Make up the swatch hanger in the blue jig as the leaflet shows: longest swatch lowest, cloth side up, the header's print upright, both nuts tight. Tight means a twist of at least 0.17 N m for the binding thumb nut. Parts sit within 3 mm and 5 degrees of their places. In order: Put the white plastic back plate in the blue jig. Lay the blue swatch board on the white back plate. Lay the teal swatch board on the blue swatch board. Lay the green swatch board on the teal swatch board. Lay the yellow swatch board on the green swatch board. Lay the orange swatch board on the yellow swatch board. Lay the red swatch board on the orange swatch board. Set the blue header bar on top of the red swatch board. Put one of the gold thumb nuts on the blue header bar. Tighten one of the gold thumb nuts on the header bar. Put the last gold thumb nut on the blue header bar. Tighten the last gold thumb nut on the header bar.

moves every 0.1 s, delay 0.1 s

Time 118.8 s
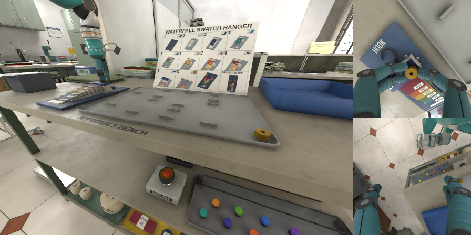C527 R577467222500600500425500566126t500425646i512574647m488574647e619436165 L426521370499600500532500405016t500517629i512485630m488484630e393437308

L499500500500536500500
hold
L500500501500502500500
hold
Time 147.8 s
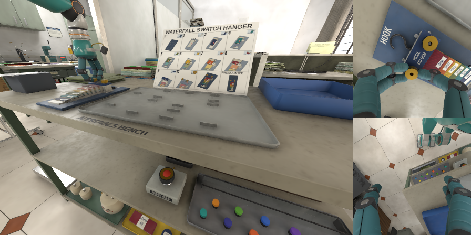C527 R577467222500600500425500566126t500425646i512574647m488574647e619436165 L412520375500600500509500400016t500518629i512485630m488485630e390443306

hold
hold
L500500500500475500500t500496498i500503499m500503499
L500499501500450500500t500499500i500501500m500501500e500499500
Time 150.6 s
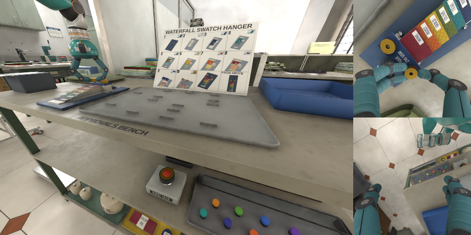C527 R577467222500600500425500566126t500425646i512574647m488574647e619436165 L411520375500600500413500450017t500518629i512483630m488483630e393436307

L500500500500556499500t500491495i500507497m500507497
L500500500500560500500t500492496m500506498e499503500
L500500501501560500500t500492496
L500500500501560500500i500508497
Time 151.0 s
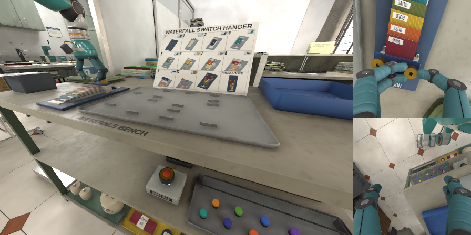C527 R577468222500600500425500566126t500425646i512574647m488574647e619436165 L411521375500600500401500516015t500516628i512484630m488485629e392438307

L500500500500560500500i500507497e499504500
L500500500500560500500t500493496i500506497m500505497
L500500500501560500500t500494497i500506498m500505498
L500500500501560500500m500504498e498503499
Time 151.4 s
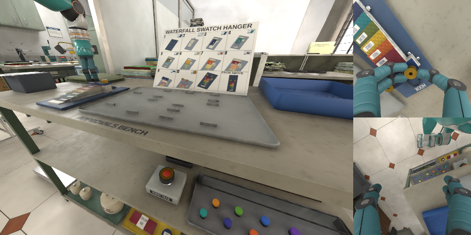C527 R577467222500600500425500566126t500425646i512574647m488574647e619436165 L411520376500600499451501587015t500516629i512484630m488484630e392439307

L499500500501560500500i500505498
L499500500501560500500t500494497
L500500500501560500500t500495497e499502499
L500500500501561500500
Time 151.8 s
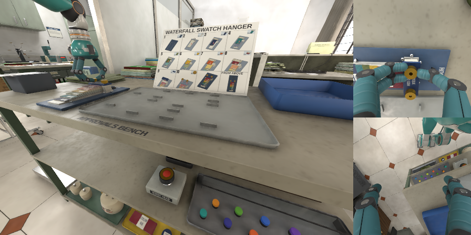C527 R577468222500600500425500566126t500425646i512574647m488574647e619436165 L412521376500600500547500588016t500517629i512484630m488484630e392440307

L499500500500560500500e498505499
L499500500500560500500
L499500500501560500500
L500500500501560499500e498504499
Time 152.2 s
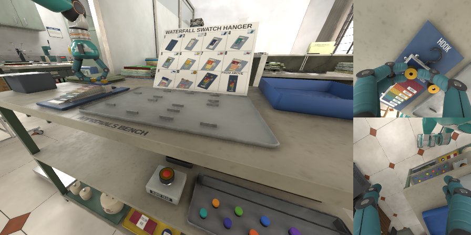C527 R577467222500600500425500566126t500425646i512574647m488574647e619436165 L412520375500600500599500517016t500517629i512484630m488484630e391441307

L500500501500560499500
L499500501501560500500
L499500501501560500500e499502499
L499500501501561500500
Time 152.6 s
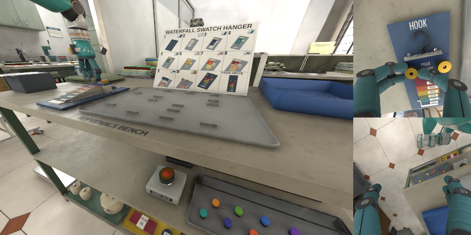C527 R577467222500600500425500566126t500425646i512574647m488574647e619436165 L412521375500600500582500443016t500517629i512484630m488485630e390442306

L500500501500560500500e499504500
L500500501500555500500
L500500501500535499500
L500499501500513499500
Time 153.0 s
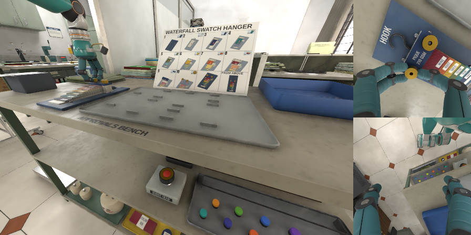C527 R577467222500600500425500566126t500425646i512574647m488574647e619436165 L411521375500600500503500400016t500517629i512484630m488485629e390443306

hold
hold
L501499500500475501500t500495498i500503499m500502500
L501498501500450501500t500498500i500501500m500501500e500499499
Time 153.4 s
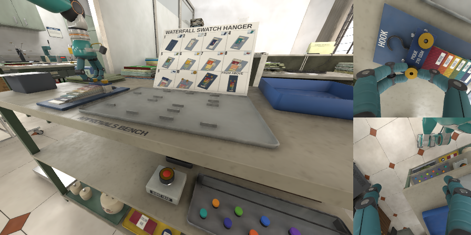C527 R577468222500600500425500566126t500425646i512574647m488574647e619436165 L411521375501600500497500400016t500517629i512484630m488485629e390443306

L501498501500440500500t500501500i500499500m500499500
L500498501500440500500t500502499i500498499m500498499
L500499501499440500500t500502499i500497499m500497499e501499501
L500500501499440500500t500502499m500498499
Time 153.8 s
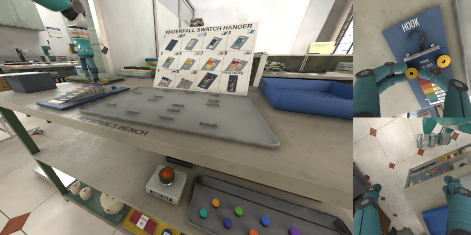C527 R577467222500600500425500566126t500425646i512574647m488574647e619436165 L412520375500600500578500437020t500520629i512483630m488483630e390442306

L500500500500440500500
L500500500500440500500e500498499
L500500500500440500500
L499500500499441500500i500499501m500499501
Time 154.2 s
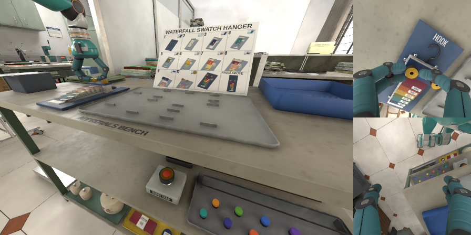C527 R577467222500600500425500566126t500425646i512574647m488574647e619436165 L412520376500600500598500522023t500521629i512481630m488481629e391441306

L500500500499440500500t500500501e501498501
L500500501499440500500
L499500500500440500500
L499500500500439500500e501498500
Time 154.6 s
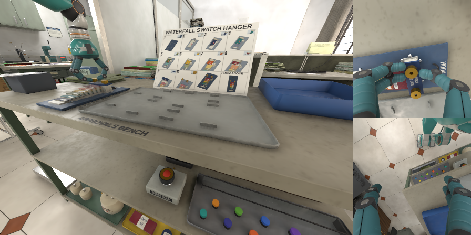C527 R577468222500600500425500566126t500425646i512574647m488574647e619436165 L412520376500600500554500584024t500521629i512480630m488481630e391440307

L500500500499440500500
L500500500499440500500e501499501
L500500499499439500500
L500500499500439500500
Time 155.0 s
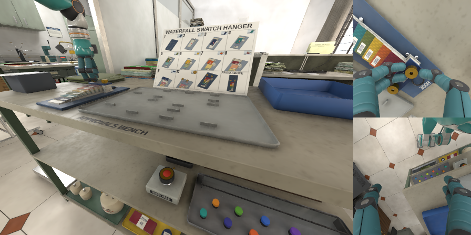C527 R577467222500600500425500566126t500425646i512574647m488574647e619436165 L411520376500600500458500591024t500521630i512480630m488481630e392439307

L499500499499440501500e500499499
L499500500499440500500
L500501500500440500500
L500502499499440500500t500495500i500504500m500504500e501498501
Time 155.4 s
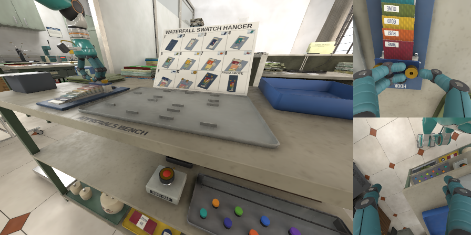C527 R577467222500600500425500566126t500425646i512574647m488574647e619436165 L411520376500600500403500523024t500521630i512480630m488481630e392438307

L501501500499440500500i500505500m500505500
L501501500500448500500t500495500
L500501500500489500500t500498498i500501499m500501499
L500501500500535500500t500493495i500504497m500505497e499504500
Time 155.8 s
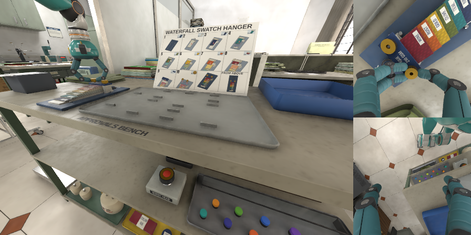C527 R577468222500600500425500566126t500425646i512574647m488574647e619436165 L411521375500600500414500449017t500518630i512484631m488484631e393437307

L500501500500556500500t500489492i500508495m500508495
L500500500501560500500t500491494i500507496m500507496
L500499501501560500500t500491496i500508497m500508497e498503499
L500499501501560500500
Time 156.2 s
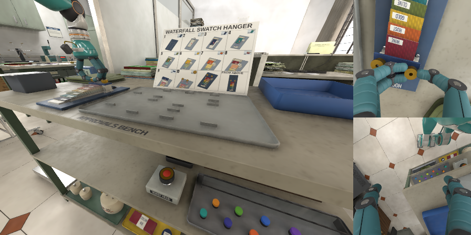C527 R577467222500600500425500566126t500425646i512574647m488574647e619436165 L411521375500600500401500516015t500516628i512484629m488484629e393437307

L500500500501560500500m500507498
L500500500500560500500t500492496i500507497e499503500
L500499500500560500500t500493497i500506498m500506498
L500500500501560500500i500505498
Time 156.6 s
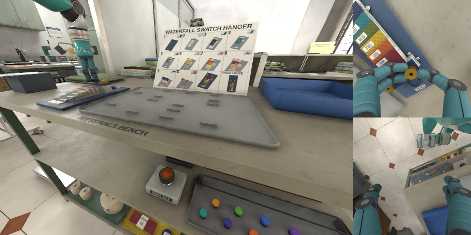C527 R577467222500600500425500566126t500425646i512574647m488574647e619436165 L411521376500600500451500587015t500516629i512484630m488485630e392439307

L500500500501560500500t500494497m500505497e498504499
L500500500501560500500m500505498
L500500500501560500500t500495497i500504498m500504498
L500500500500561500500e499503500
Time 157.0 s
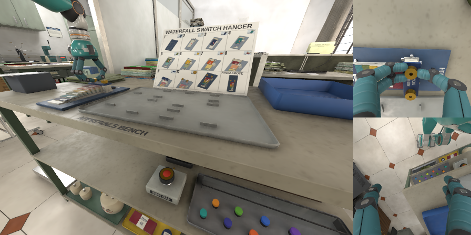C527 R577468222500600500425500566126t500425646i512574647m488574647e619436165 L412521376500600500548500588016t500517629i512484630m488484630e391440307

L500500500500560500500
L500500500501560500500i500504499
L500500500501560500500e499502499
L500500500500560500500
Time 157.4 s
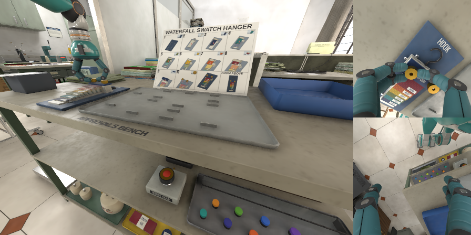C527 R577468222500600500425500566126t500425646i512574647m488574647e619436165 L412521375500600500598500518016t500517629i512484630m488484630e391441307

L499500501500560499500e498505499
L499500501500560499500
L500500501501560500500
L500500500501560500500e499503499
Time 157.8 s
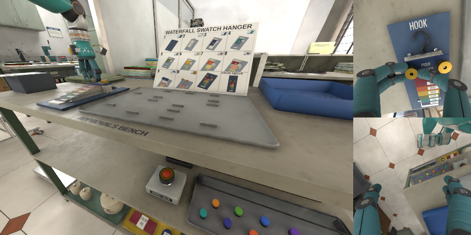C527 R577468222500600500425500566126t500425646i512574647m488574647e619436165 L412521375500600500575500434016t500518629i512484630m488485630e390442306

L499500500501560500500
L499500500500557500500
L500500500500535500500e499503500
L500500501500513500500
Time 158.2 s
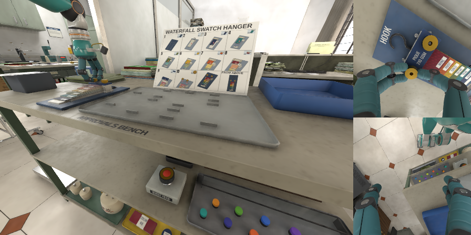C527 R577467222500600500425500566126t500425646i512574647m488574647e619436165 L411521375500600500502500400016t500517629i512484630m488485630e390442306

hold
hold
L500499500499475500500t500496499i500503499m500503499
L500498501499450500500t500499500i500501500m500501500
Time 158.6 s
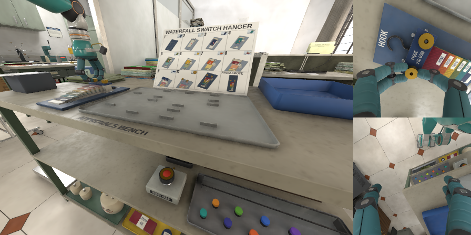C527 R577467222500600500425500566126t500425646i512574647m488574647e619436165 L411521375500600500502500400016t500517629i512484630m488485630e390443306

L501498501500441500500t500501500i500499500m500499500e501498501
L501498501500440500500t500502499i500498500m500498500
L500498500500440500500t500502499i500496500m500497500e500499500
L500499500499440500500i500497500m500498499
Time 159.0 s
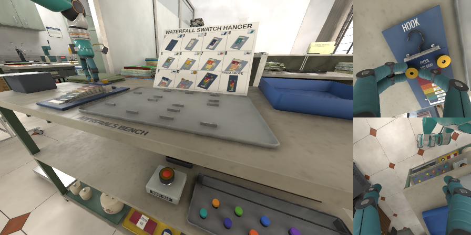C527 R577467222500600500425500566126t500425646i512574647m488574647e619436165 L412520376500600500578500437020t500520630i512483630m488483631e390442306

L500500500499439500500
L500501500500440500500e501499501
L500500501500440500500
L499500501500440500500m500499501
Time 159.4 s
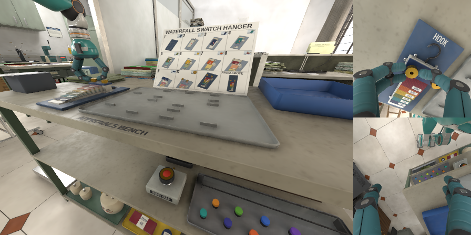C527 R577467222500600500425500566126t500425646i512574647m488574647e619436165 L412520376500600500597500522023t500521629i512481631m488481630e391441307

L499500500499440500500e501498501
L500500499499440500500i500499500
L500500500499440500500e500499500
L500500500499440500500
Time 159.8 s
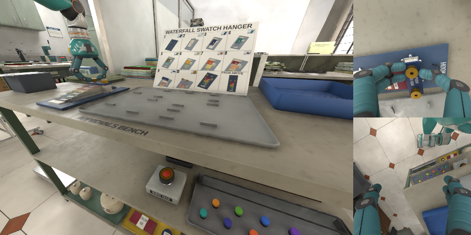C527 R577467222500600500425500566126t500425646i512574647m488574647e619436165 L411520376500600500544500590024t500521629i512480631m488481631e391440307

L500500500500440500500
L499500500500440501500e501498500
L499500500499440500500
L500500500499440500500
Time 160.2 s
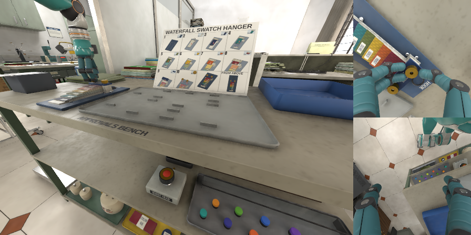C527 R577468222500600500425500566126t500425646i512574647m488574647e619436165 L411520376500600500458500591024t500521629i512480631m488481631e392439307

L500500499499440500500e501497500
L500501499500440500500
L500501499500439500500e500499500
L500501500499440500500t500496500i500504500m500504500
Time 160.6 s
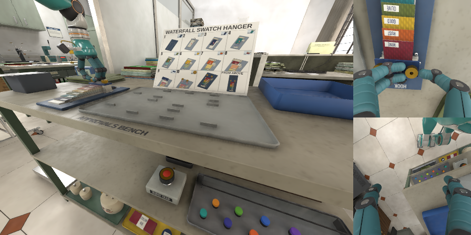C527 R577467222500600500425500566126t500425646i512574647m488574647e619436165 L411520375500600500406500534024t500521629i512480631m488481631e392437307

L500501500499440500500t500495500i500505500m500505500
L500502500499448500500i500505500e501499500
L501501500500489500500t500499499i500501499m500501499
L500500500501535500500t500494496i500504497m500505497
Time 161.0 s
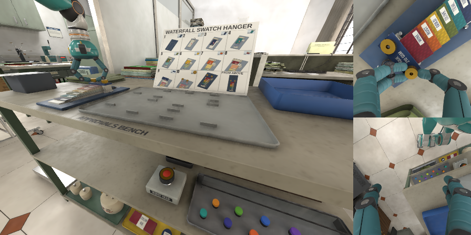C527 R577467222500600500425500566126t500425646i512574647m488574647e619436165 L411521375500600500413500451018t500518629i512483631m488484631e393437307

L500500500501556500500t500489493i500508495m500508495e498503499
L500500500500559500500t500490494i500507496
L500500501500560500500t500490495i500508497m500509496
L500500501501560500500t500491497m500508497e498504500
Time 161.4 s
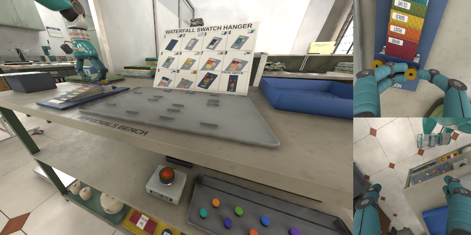C527 R577467222500600500425500566126t500425646i512574647m488574647e619436165 L411521375500600500404500527015t500516628i512484629m488484630e392437307

L500499500501560500500t500492497i500507498
L500499500501561500500i500506498m500507497
L500500500500560500500t500493496i500505498e499503499
L501500500500560500500t500494497m500506497
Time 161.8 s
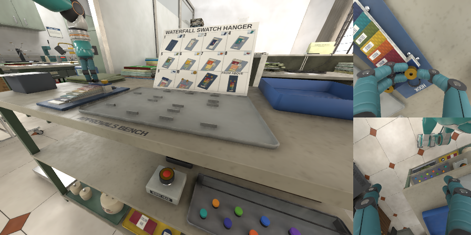C527 R577468222500600500425500566126t500425646i512574647m488574647e619436165 L411521376500600500451500587015t500516629i512485630m488484630e392439307

L500500500501560500500i500504498
L500500500501560500500t500495498m500505498e498503499
L500500500501560500500i500503499
L500500500500560500500
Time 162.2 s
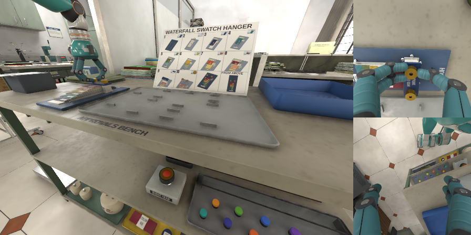C527 R577468222500600500425500566126t500425646i512574647m488574647e619436165 L411521376500600500548500588016t500517629i512484630m488484630e391440307

L500500500500560500500e499503499
L500500500501561500500t500495497m500504498
L500500500501560499500
L500500500500561500500e498505499
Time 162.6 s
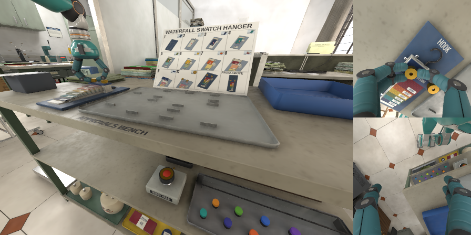C527 R577467222500600500425500566126t500425646i512574647m488574647e619436165 L412521376500600500596500529016t500517629i512484630m488484630e391441307

L499500500500560500500
L499500500501561500500
L499500500501561500500
L499500501500560500500e499504500
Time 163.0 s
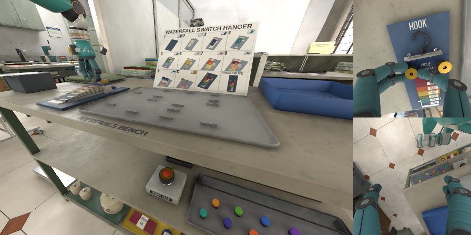C527 R577467222500600500425500566126t500425646i512574647m488574647e619436165 L412521375500600500575500434016t500517629i512484630m488484630e390442306

L499500501500560500500
L499500501500555499500
L499500500500534499500
L500500500500512500500
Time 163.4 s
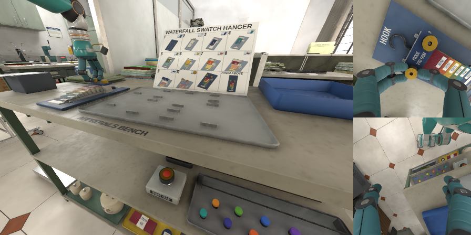C527 R577468222500600500425500566126t500425646i512574647m488574647e619436165 L412521375500600500502500400016t500517629i512484630m488484630e390443306

hold
hold
L500499501500475500500t500497498i500502499m500502499e500502501
L500498501500450500500t500500501i500501500m500501500
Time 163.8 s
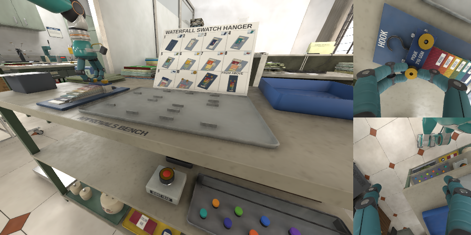C527 R577468222500600500425500566126t500425646i512574647m488574647e619436165 L412521375500600500502500400016t500517629i512484630m488484630e390443306

L500498501500440500500t500502500i500498500m500499500e500499500
L500498501499440500500t500502500i500497500m500497500
L500498501499440500500t500502499i500497500m500497500
L501499500500441500500e500499499
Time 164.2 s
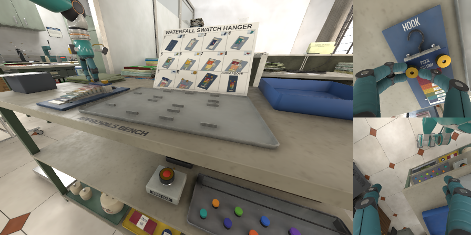C527 R577468222500600500425500566126t500425646i512574647m488574647e619436165 L412520375500600500571500429020t500520630i512483630m488483631e390442306

L501500500500440500500
L500500501499439500500i500499500m500499500
L499500501499440500500e501498501
L500500500500441500500i500499500m500499500
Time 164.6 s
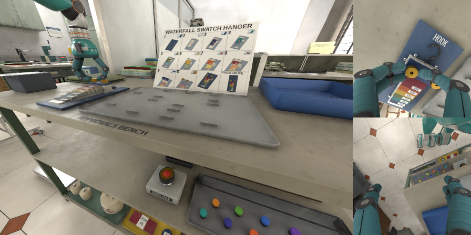C527 R577467222500600500425500566126t500425646i512574647m488574647e619436165 L412520376500600500598500522023t500521629i512481631m488481631e391441307

L500500500500439500500
L499500500499440500500e501499501
L500500500499441500500
L500500500499440500500
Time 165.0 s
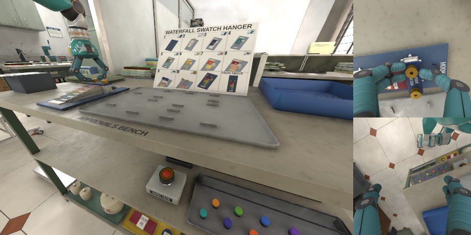C527 R577468222500600500425500566126t500425646i512574647m488574647e619436165 L411520376500600500544500590024t500521629i512480631m488480631e391440307

L500500499499440500500e501498500
L499500500500440501500
L499500500500440501500
L500500500499439500500e500498499
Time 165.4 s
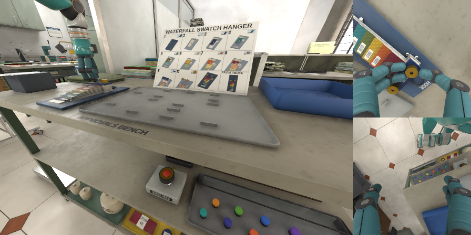C527 R577467222500600500425500566126t500425646i512574647m488574647e619436165 L411520376500600500468500595024t500521629i512480631m488480631e392439307

L500500499499440500500
L500501500499440500500
L500502499500440500500e501498500
L500501500500440500500t500496501i500504500m500504500
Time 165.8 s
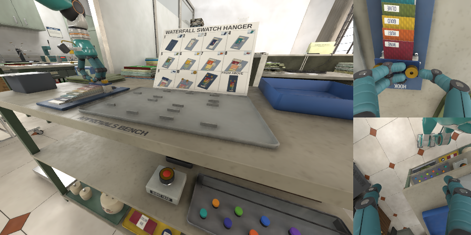C527 R577467222500600500425500566126t500425646i512574647m488574647e619436165 L411520376500600500406500533024t500521629i512480631m488480631e393438307

L500501500500439500500t500495501i500505500m500505500
L500501500499449500500t500499500i500501500m500501500e501499501
L501501500500490500500t500495497i500503498m500503498
L500500500500534500500t500491494i500507496m500507496
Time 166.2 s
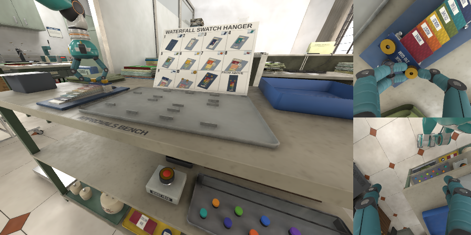C527 R577467222500600500425500566126t500425646i512574647m488574647e619436165 L411520375500600500414500450019t500519630i512483631m488483631e393437307

L500500500500555500500t500488493i500509495m500508495e498503499
L500500501501559500500t500489494i500509496m500509496
L500499501501561500500t500490495i500508497
L500499501500561500500t500491496i500507497m500508497e499504500
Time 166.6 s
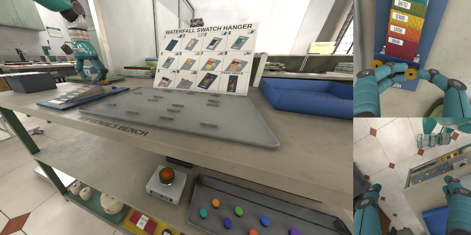C527 R577468222500600500425500566126t500425646i512574647m488574647e619436165 L411521375500600500401500516015t500516628i512485629m488484629e392438307

L501500501500560500500t500492496m500507497
L501500500501560500500i500506497
L500500500501560500500t500493497i500505498m500506498e498503499
L500499500500560500500t500494497
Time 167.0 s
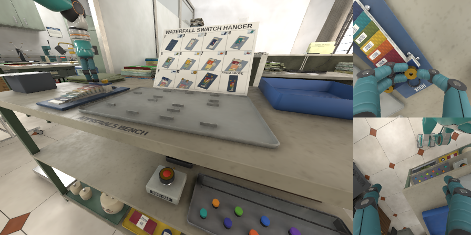C527 R577467222500600500425500566126t500425646i512574647m488574647e619436165 L411521376500600500461500592015t500516629i512485630m488484630e392439307

L500499500500560500500i500504498m500505498
L500500500500560500500t500495497i500504498e499503499
L500500500501561500500
L500499500501560500500i500504499
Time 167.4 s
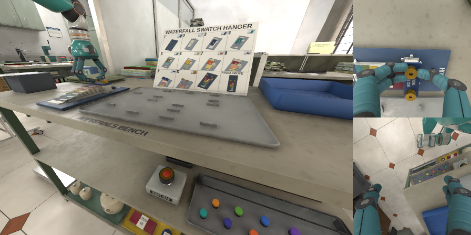C527 R577467222500600500425500566126t500425646i512574647m488574647e619436165 L412521376500600500548500588016t500517629i512484630m488484630e392440307

L500499500501560500500t500495498m500504498e498503499
L500500500500560500500i500503499
L500500500500560500500
L500500500500560500500e499504500
